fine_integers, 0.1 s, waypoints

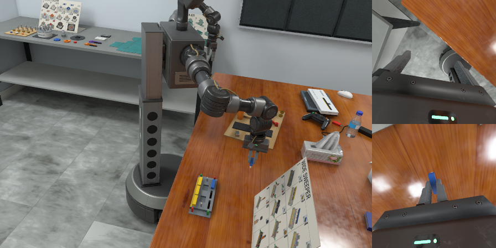R 275 -626 88, 0 1 -100, -87 50 0, 13. L 401 476 193, 0 0 -100, 0 -100 0, 110. Base. Camera -354 -1650 975, 23 82 -53, 97 -23 7
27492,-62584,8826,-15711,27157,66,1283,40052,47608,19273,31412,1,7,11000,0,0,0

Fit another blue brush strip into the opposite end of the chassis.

21233,-67257,8826,-15034,27628,-19,0,40005,47661,19245,31415,1,-2,11000,-3,-6,10
